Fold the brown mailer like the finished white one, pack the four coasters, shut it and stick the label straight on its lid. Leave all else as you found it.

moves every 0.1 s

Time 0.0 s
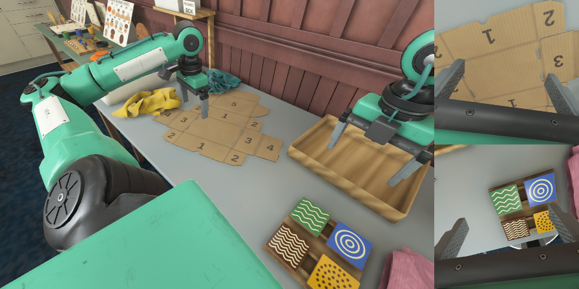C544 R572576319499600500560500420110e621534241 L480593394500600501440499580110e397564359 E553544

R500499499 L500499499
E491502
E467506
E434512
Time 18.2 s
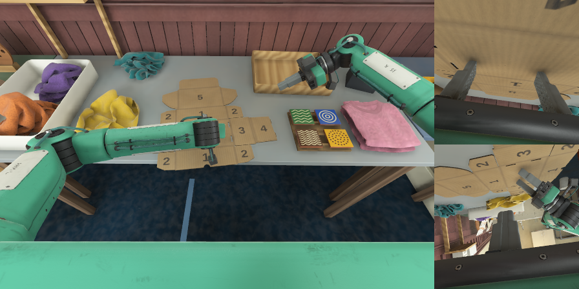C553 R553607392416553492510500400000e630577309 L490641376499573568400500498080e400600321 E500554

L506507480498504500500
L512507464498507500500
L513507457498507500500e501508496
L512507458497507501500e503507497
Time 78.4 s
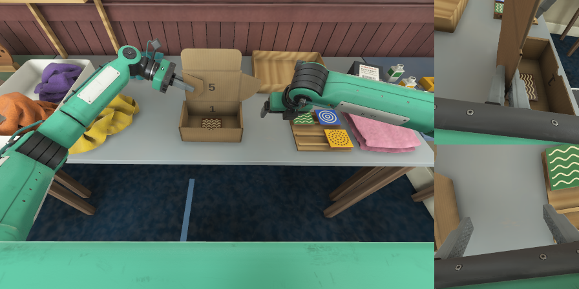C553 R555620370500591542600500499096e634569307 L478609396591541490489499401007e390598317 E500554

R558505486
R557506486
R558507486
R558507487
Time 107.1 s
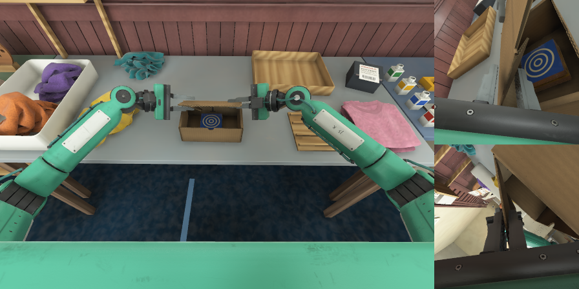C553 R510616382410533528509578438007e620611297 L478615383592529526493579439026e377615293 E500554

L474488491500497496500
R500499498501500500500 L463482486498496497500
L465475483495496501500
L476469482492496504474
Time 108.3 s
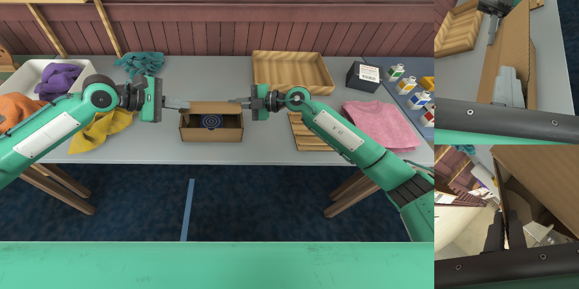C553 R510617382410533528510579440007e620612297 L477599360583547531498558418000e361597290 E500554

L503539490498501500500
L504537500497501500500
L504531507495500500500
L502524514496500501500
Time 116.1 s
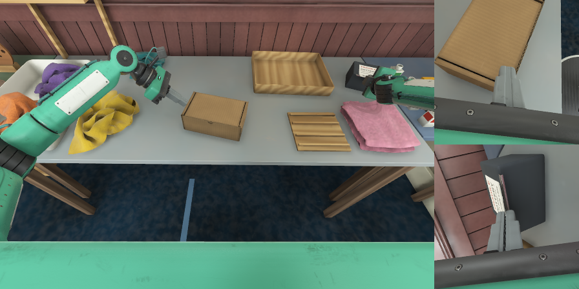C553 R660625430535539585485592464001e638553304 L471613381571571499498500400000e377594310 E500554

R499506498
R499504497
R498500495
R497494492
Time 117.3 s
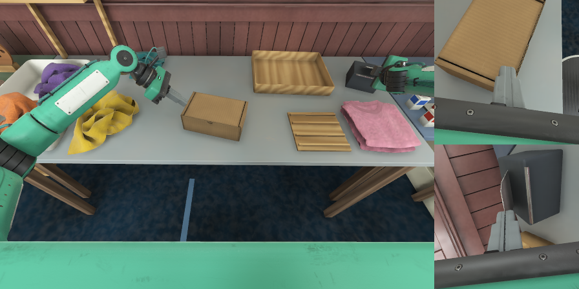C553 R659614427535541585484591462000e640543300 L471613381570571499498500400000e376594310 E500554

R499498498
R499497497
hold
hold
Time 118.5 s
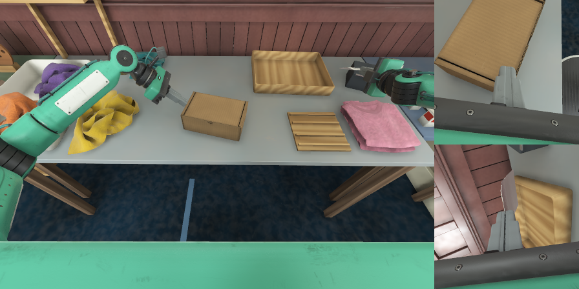C553 R629604411501535594494593465000e652544279 L471613381570571499498500400000e376594310 E500554

R439501476504479502500
R438502478504480502500
R438502479504480502500
R438503479504480502500
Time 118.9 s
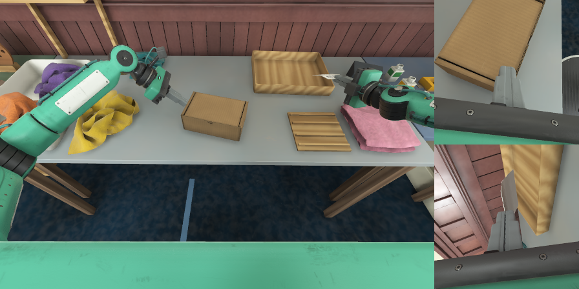C553 R602605402472529591502595470000e655553274 L471614381570571499498500400000e376594310 E500554

R440503479504481502500
R449501482503484501500
R457500485502486501500e497524503
R460500486502487502500e495529504
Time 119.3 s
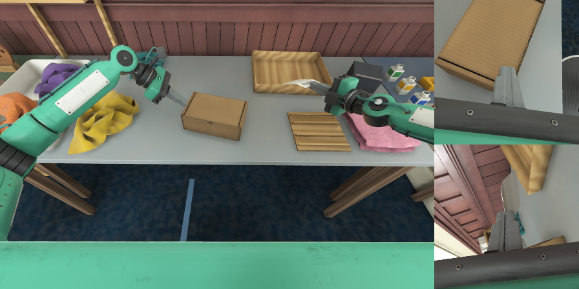C553 R579606394449525583507597475000e654563275 L471613381570571499498500400000e376594310 E500554

R464502487502489501500
R468501488503490501500
R469499488503490501500
R468500487502490501500
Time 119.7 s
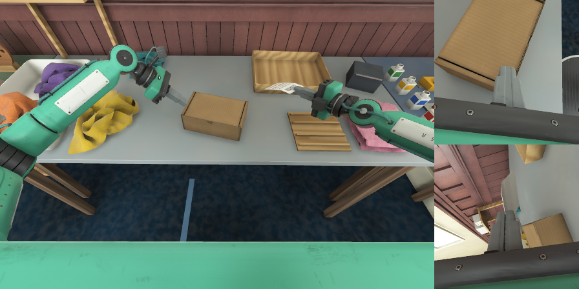C553 R565608389436521574509597479000e652579274 L471613381570571499498500400000e376593310 E500554

R459500485503487501500
R447501481504484502500 L499499500
R441503479504482502500 L502500506500504500500
R440502481504481502500 L505499513500508500500
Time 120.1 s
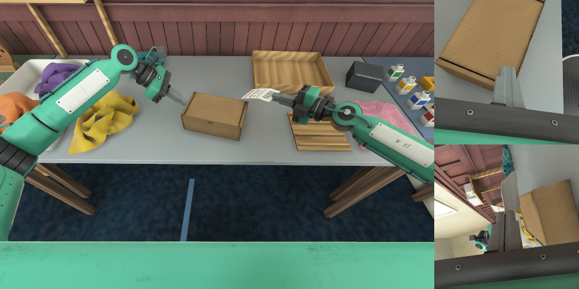C553 R543609382420517558511598486000e644596277 L472613382570571497496500400000e378593312 E500554

R442506490504481502500 L507499517500511500500
R442509499504481502500 L507499517500511500500
R442510507503481502500e450530538 L507499517500511500500
R445511511503482501500 L506499516501511500500
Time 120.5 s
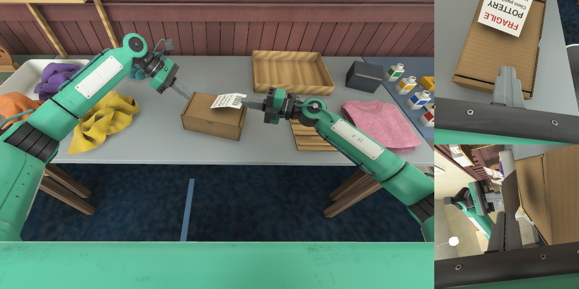C553 R517613381406511533510599495000e625612290 L475613390569571485479499402000e389591320 E500554

R464507508503489500500 L504499511501507500500
R487502501501496500500
R500499498
hold
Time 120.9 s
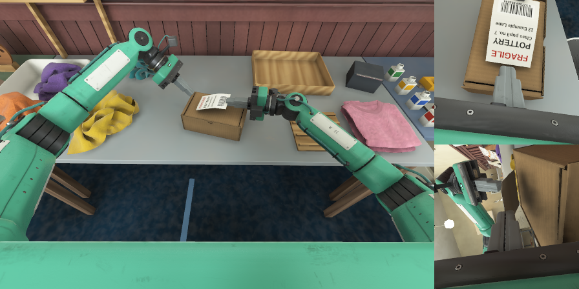C553 R508615383403510523510599498000e616616296 L476613393568571481473500404000e394590323 E500554

hold
hold
hold
R501500500
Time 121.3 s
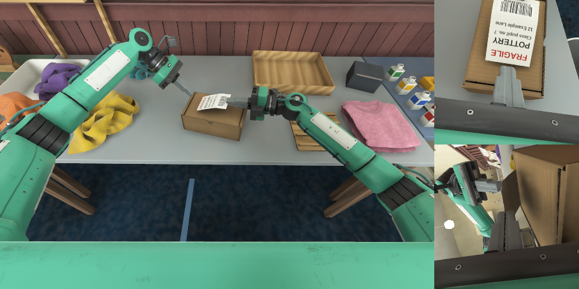C553 R508615383403510523510599498000e616615296 L476613393568571481473500404000e394590323 E500554

hold
hold
hold
R501504499 L512503496
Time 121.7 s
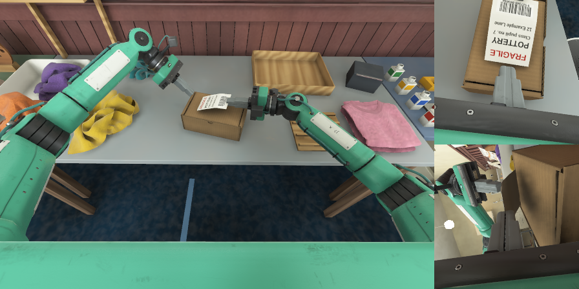C553 R508616384403510523510599498000e616616296 L476613393568571481473500404000e394590323 E500554

R501509499 L523507492
R501511500 L527511490
R501510500 L524513492
R500507499 L515516495
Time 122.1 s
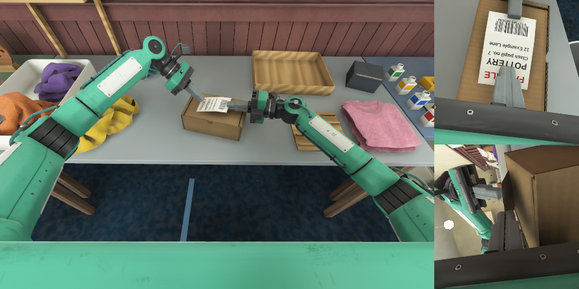C553 R509620384403510523510599498000e615618295 L486618390568571481473500404000e398593324 E500554

R500505499 L506518497
L501517498e503504499
R500500499 L500514499
L500516499
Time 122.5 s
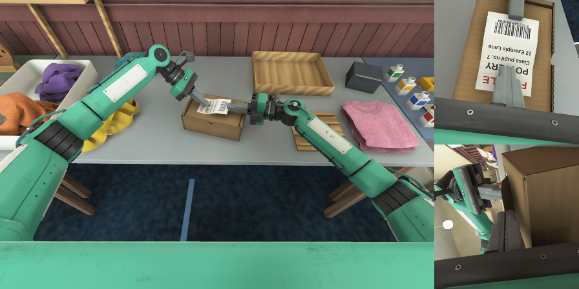C553 R509622384403510524510599499000e614619295 L488623390569570481473501404000e399595324 E500554

R500501499499500500510
R501499499
R502497499
R510496498
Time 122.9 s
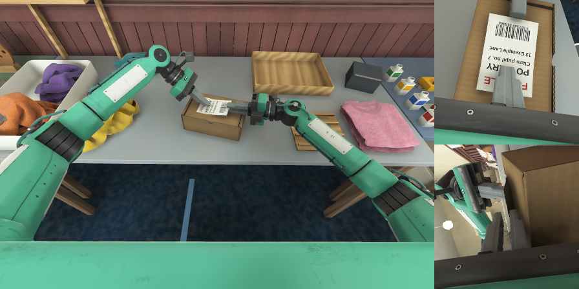C553 R509622384403511524510599498010e614619295 L488623391570569481473501404000e399595324 E500554

R520496495 L499515498
R533495491 L500507498
R542491489e521499477 L503500497
R546487487e522498475 L515499494
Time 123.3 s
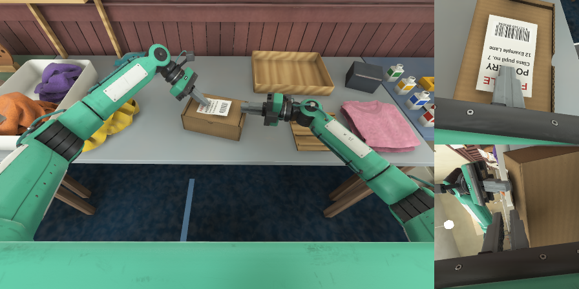C553 R523619380403511524510599498010e623617287 L489622390569570481473500404000e399595324 E500554

R546482485500499500520e524491478 L525501491
R544476486e526484481 L519508492
R539471488e524481485 L508515495
R532467491e521481488 L502516497
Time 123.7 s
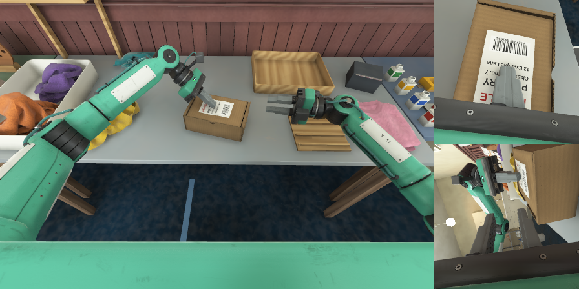C553 R542609375403511523511599498030e634611279 L496622388569570482473501404000e402596325 E500554

R525468493e517482492 L502515497
R514480497500500501500e510489496 L503508497
Re502498500 L506501496
R500499500 L519500492
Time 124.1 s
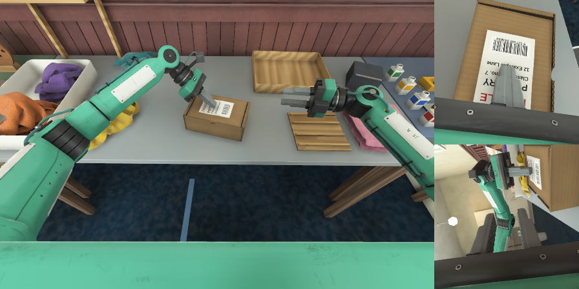C553 R550600373403510523510599497030e639605276 L496622388568570481473500404000e403595325 E500554

R500498499 L530502489
L523508491
L510515495
L502516497
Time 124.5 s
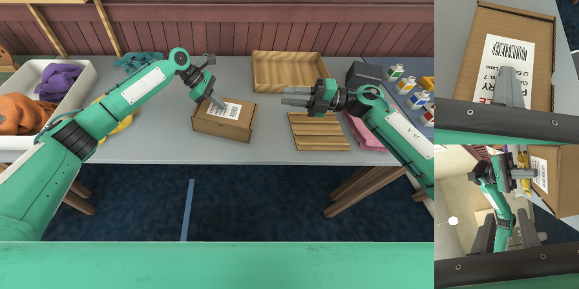C553 R550599373403510523510600498030e639605276 L504622386569570482473501404000e407597326 E500554

hold
hold
L499516499
hold
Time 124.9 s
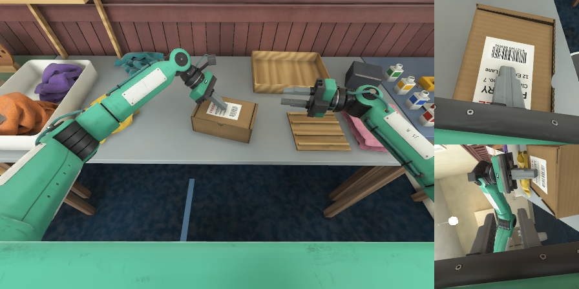C553 R550600373403510523510600498030e639606276 L505622386570569481473501404000e407597327 E500554

hold
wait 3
R498500501
hold
hold
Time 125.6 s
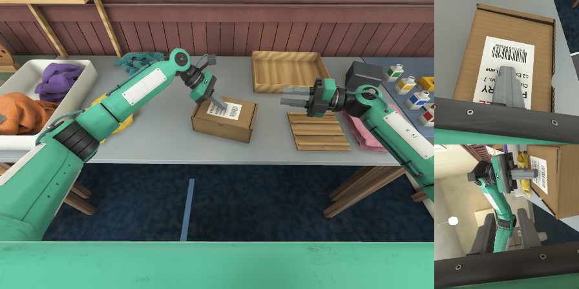C553 R549600373403510523510600498030e639606277 L505622386570569481473501404000e407597327 E500554

hold
L497505499
L492494500499500503530
L478483504
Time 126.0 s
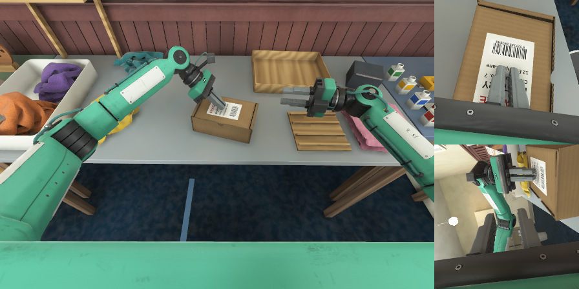C553 R549600373403510523510599497030e639605275 L503621385568570480473499404017e406596325 E500554

L463473508
L455472510e479481500
L455476511
L455479513
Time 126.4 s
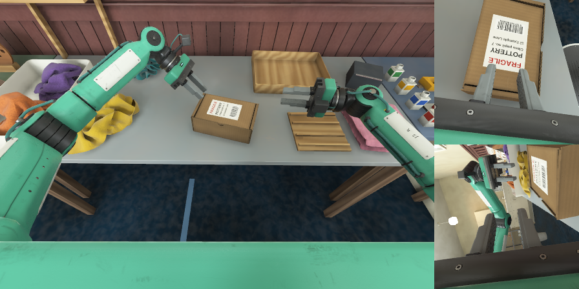C553 R549600373403510523510599498030e639605275 L484610391568571481473500404030e397590325 E500554

L454481512
L453482512
L453484512
L452485513
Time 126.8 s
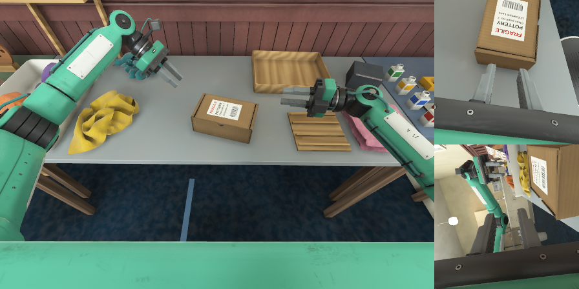C553 R549600373403510523510599498030e639605275 L463602397568571481473500404030e390584324 E500554

L456486511
L473492506
L492497501
R500499499
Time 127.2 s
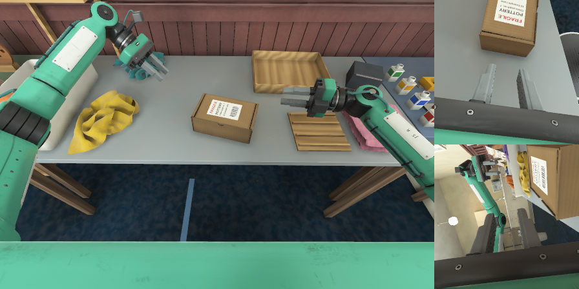C553 R549600373403510523510599498030e639605275 L453599399568571481473500404030e388581323 E500554

hold
hold
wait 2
L500499498
hold
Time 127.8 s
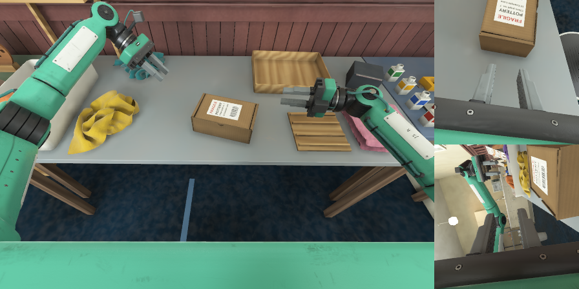C553 R549600373403510523510599498030e639605275 L454599399568571481473500404030e388581323 E500554

hold
hold
R480508504497501489470
R460517510494502477500
R454518512494502474500
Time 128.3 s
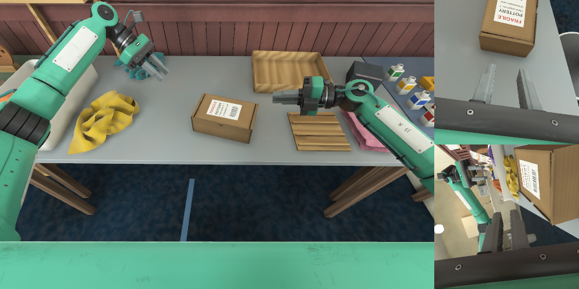C553 R541604375407527523526596493000e638600283 L454599399568571481473500404030e387581323 E500554

R456518511493502474500
R460518510493503473500
R464519510494503474500
R466524510496502482500
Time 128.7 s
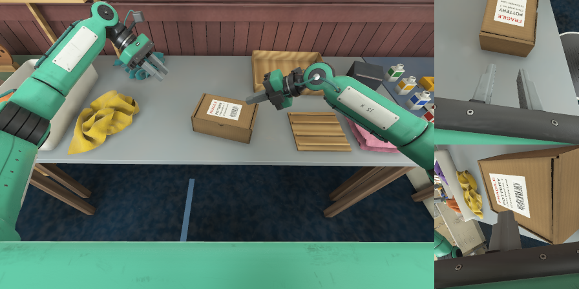C553 R523613380425563521560578482000e629590304 L454599399568571481473500404030e388581323 E500554

R469529509498501491500
R481526504
R493518500500500499500
R499512499
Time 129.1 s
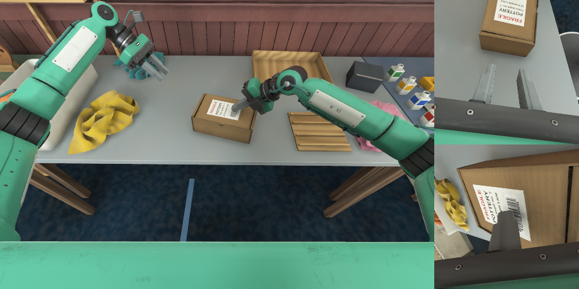C553 R514624382431569520567572480000e621593310 L454599399568571481473500404030e388581323 E500554

R500509499
hold
R500508499
hold
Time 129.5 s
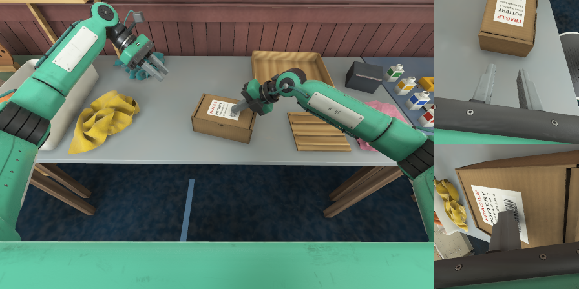C553 R514624383430569521566573481000e621594310 L454599399568571481473500404030e388581324 E500554

hold
hold
R500494499
R503480498499500499530
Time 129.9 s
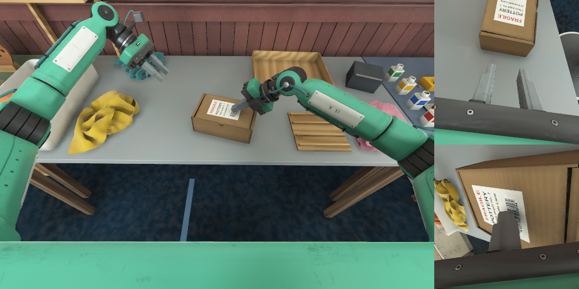C553 R514622383431569520566572480000e621593310 L454600399568571481473500404030e388581323 E500554

R514468494
R527466490500500500540
R534469488500500500539
R536473488
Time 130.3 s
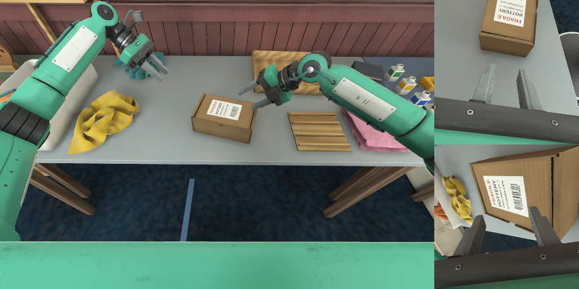C553 R526609379431570521567572480060e629586306 L454599399568571481473500404030e388581323 E500554

R538476489
R538479488
R539480487
R537482488
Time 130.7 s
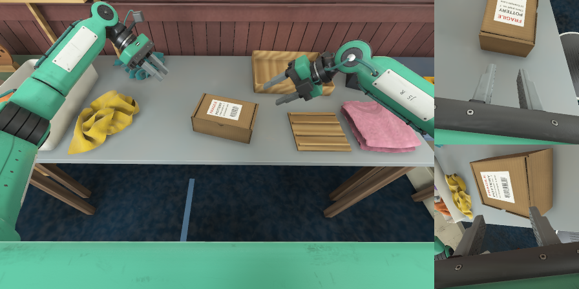C553 R543600374431569521567572480060e640581296 L454599399568571481473500404030e388581323 E500554

R522490493
R506497497
hold
hold
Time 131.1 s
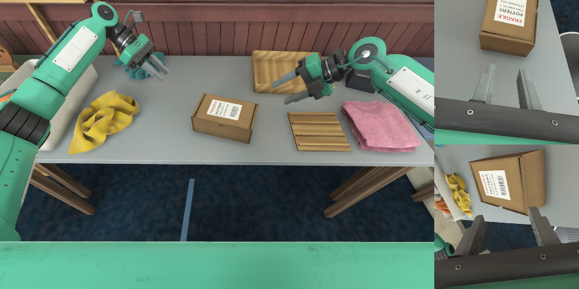C553 R547598373431569520567572480060e643579292 L454600399568571481473500404030e388581323 E500554

hold
hold
R500499498
R500499498
R500499498
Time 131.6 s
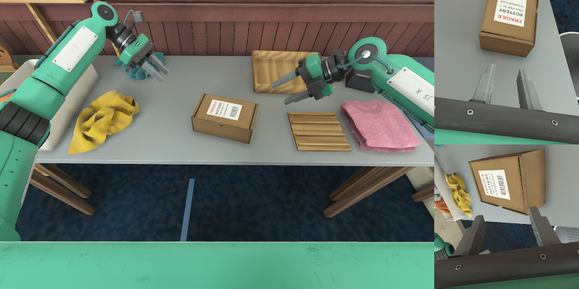C553 R547598373431569520567572480060e643579292 L454599399568571481473500404030e388581323 E500554

hold
hold
R500499499
hold
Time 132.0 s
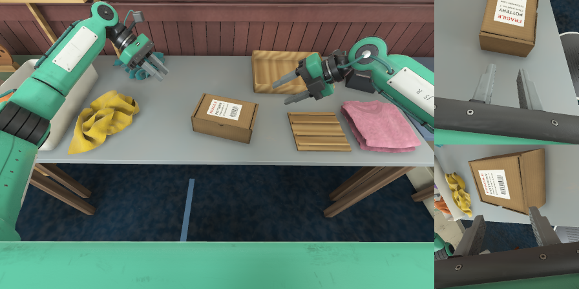C553 R547598372431569520567572480060e643579292 L454599399568571481473500404030e388581323 E500554

hold
hold
hold
hold
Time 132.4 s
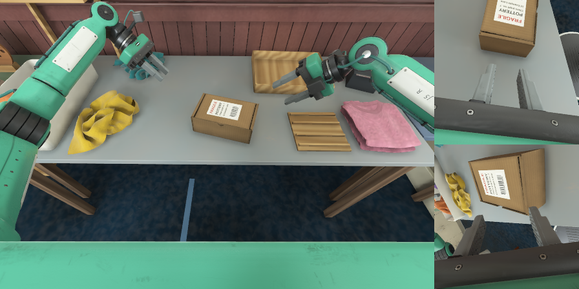C553 R547598372431569520567572480060e643579292 L454599399568571481473500404030e388581323 E500554

done
